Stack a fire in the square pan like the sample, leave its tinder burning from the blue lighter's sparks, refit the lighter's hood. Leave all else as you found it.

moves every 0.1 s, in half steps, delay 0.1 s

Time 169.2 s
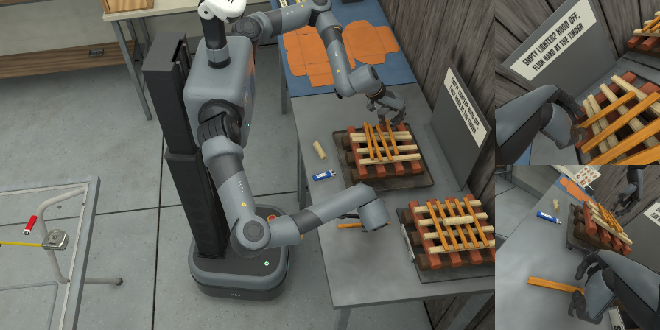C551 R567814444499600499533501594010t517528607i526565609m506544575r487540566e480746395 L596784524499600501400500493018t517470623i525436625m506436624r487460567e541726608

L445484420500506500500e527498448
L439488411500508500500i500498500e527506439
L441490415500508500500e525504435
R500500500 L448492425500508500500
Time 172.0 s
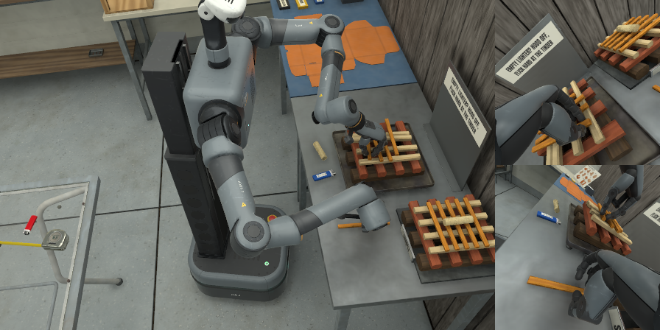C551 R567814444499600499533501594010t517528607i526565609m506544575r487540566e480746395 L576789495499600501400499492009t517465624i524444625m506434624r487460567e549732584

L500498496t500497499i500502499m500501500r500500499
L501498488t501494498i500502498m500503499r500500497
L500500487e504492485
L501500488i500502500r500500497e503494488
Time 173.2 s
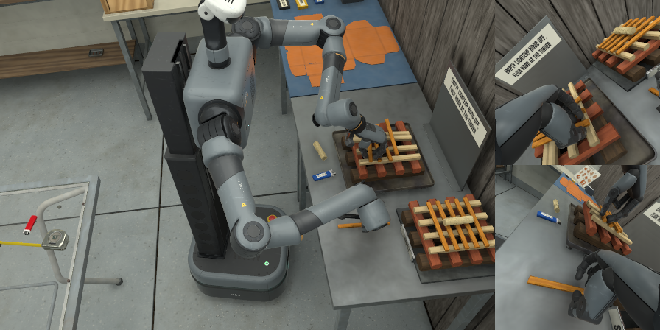C551 R567814444499600499533501594010t517528607i526565609m506544575r487540566e480746395 L576789492499600501400499492018t517470623i525436625m506436624r487460566e550731581

hold
L500496500t500499500
Lt500499500
L501492502
L504476509
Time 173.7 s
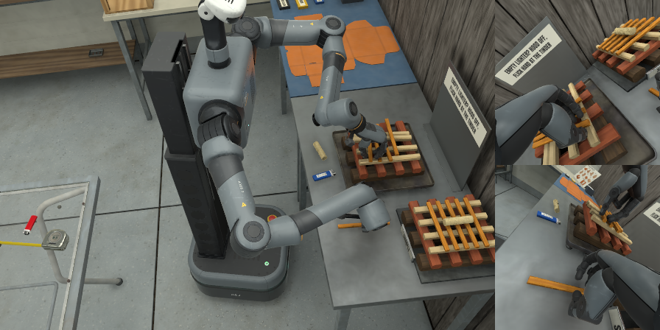C551 R567814444499600499533501594010t517528607i526565609m506544575r487540566e480746395 L576788492499600501400499492018t517471624i525436625m506436624r487460567e550731581

L511462524
L528468555500502500500
L546482585500504500500t500502500i500498500m500498500e481476579
L555490605500506500500e469478596
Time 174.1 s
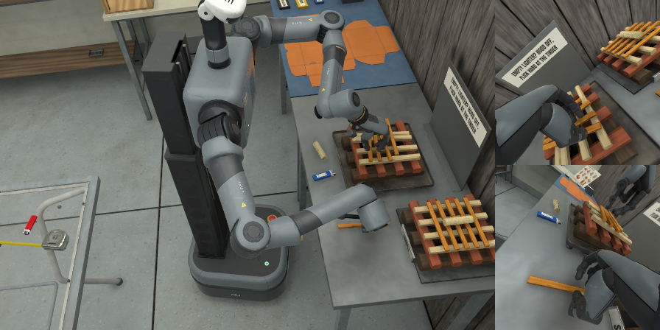C551 R567814444499600499533501594010t517528607i526565609m506544575r487540566e480746395 L581782500500600501400500493018t517470624i525436625m506436624r487460567e548727592

L557492610500506500500e462476595
L557492606500504500500
L551494597500504500500
L540502572
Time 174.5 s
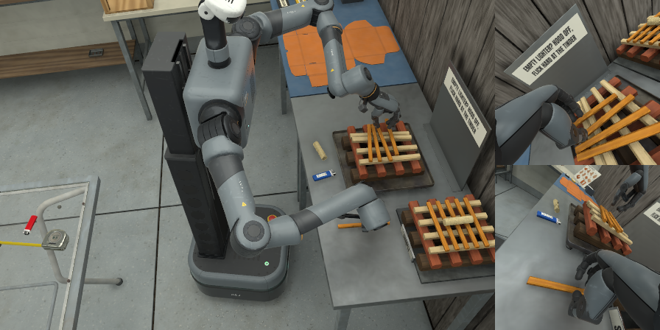C551 R567814445498600499533501594010t517528607i526565609m506544575r487540566e480746395 L592780521499600500400499496022t517472624i525434625m506434624r487460567e541724607

L523512545
L511508519
hold
L500500500
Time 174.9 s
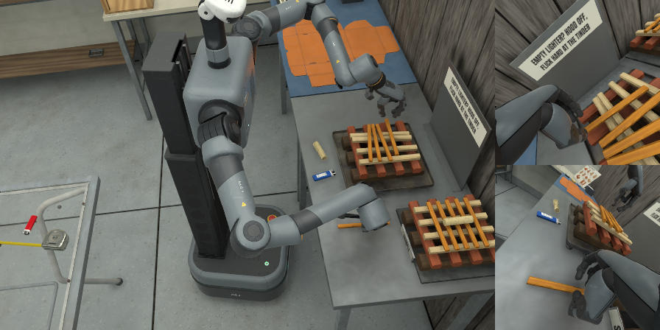C551 R567814444499600499533501594010t517528607i526565609m506544575r487540566e480746395 L598781532499600500400499497022t517472624i525434625m506434624r487460567e536723615

hold
L500502500
L501512497502502499500
L500522496
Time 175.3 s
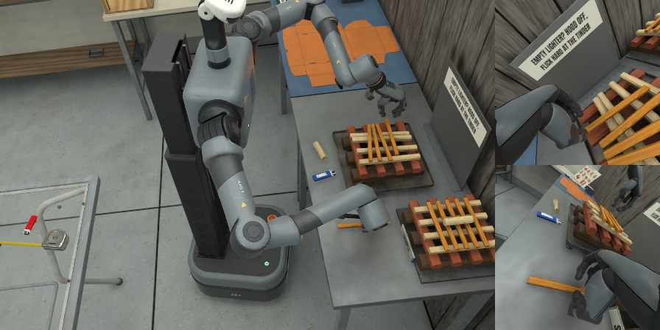C551 R567814444499600499533501594010t517528607i526565609m506544575r487540566e480746395 L598782532500600501400500497022t517472624i525434625m506434624r487460567e536723615

L501528497
L502526499
L500520500e501506497
L500514500t500496500i500503500m500502500e500500500
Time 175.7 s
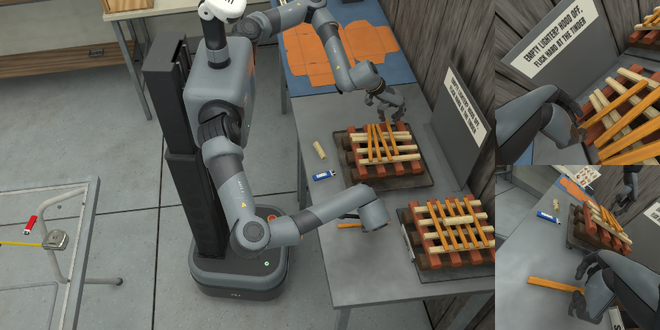C551 R567814444499600499533501594010t517528607i526565609m506544575r487540566e480746395 L598788531500600501400500498022t517472624i525434625m506434624r487460567e537726613

L500508500499500498500t500494500i500505500m500505500
L500504500t500494500
Lt500494500i500505500m500505500
Lt500495500i500505500m500505500
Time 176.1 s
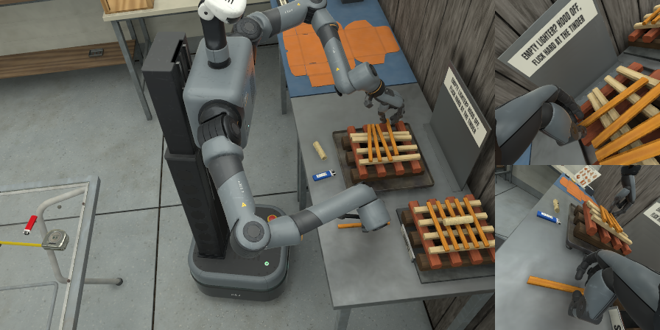C551 R567814444499600499533501594010t517528607i526565609m506544575r487540566e480746395 L598789531500600501400501498010t517466624i525439625m506439625r487460567e537726613

Lt500495500i500505500m500505500
Lt500495500i499506500m500505500
Lt500495500i499506500m500505500
L499500498m500505500
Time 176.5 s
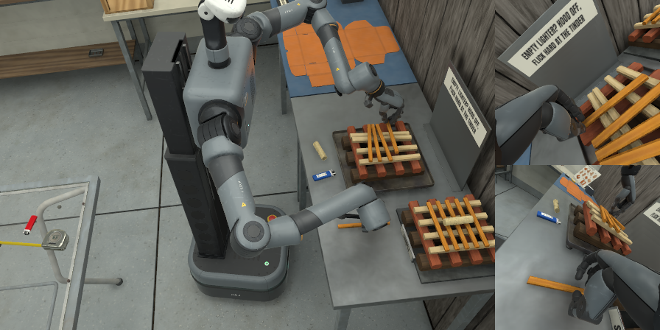C551 R567814444499600499533501594010t517528607i526565609m506544575r487540566e480746395 L598789531500600501400500498000t517460624i524446625m506445625r487460567e537726613

L498498490500496500500t500495498i500503499m500502499
L496498482500494500500t501492497i500505498m500503498r500500498
L496498478500492500500t501490497i500506498m500504498r500500497
L496500478500492500500t501489496i499507497m500505498
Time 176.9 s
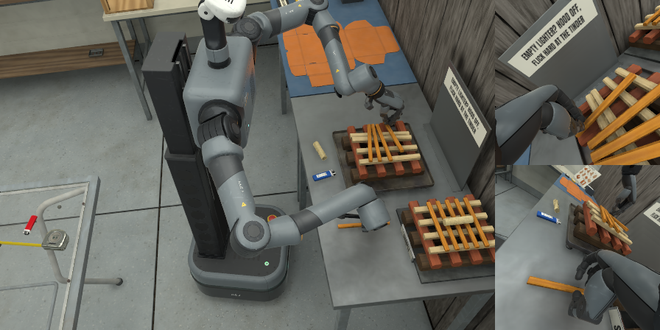C551 R567814444499600499533501594010t517528607i526565609m506544575r487540566e480746395 L597789529500600501400500495000t517458623i524447625m506448624r487460565e538726612

L497502488i499507498r500500497
L498502496t502490497i500506498m500503499
Lt501496499i500502499m500499500r500500499
L503500501t501506500i501493500m500492501r500500503
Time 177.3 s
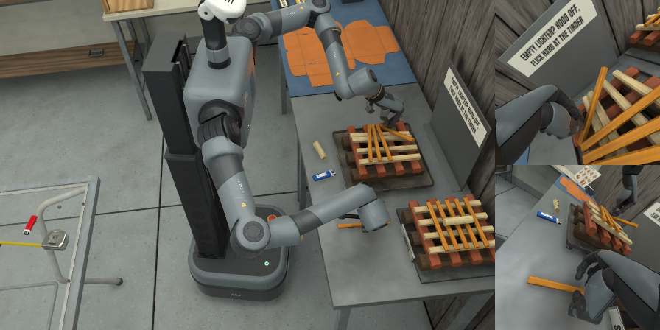C551 R567814444499600499533501594010t517528607i526565609m506544575r487540566e480746395 L597789526500600501400501492000t516457623i524448625m506449624r487460562e540728609

Lt500513500i501489500m500488500r500500504
Lt500513500i501489501m500489501r500500504
Li501494499
Li500498499
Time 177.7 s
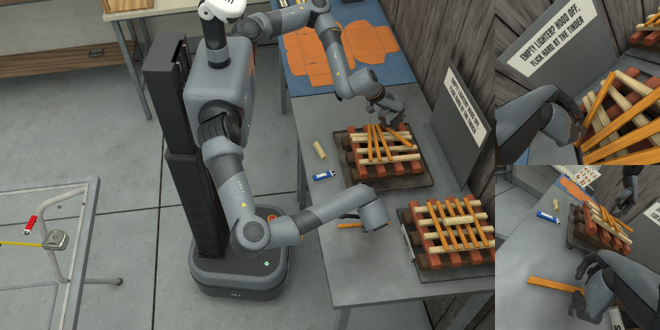C551 R567814444499600499533501594010t517528607i526565609m506544575r487540566e480746395 L597789526500600501400500492015t517469623i525437625m506437625r487460566e540728609

Lm500499500
hold
hold
L500498500
L500496500
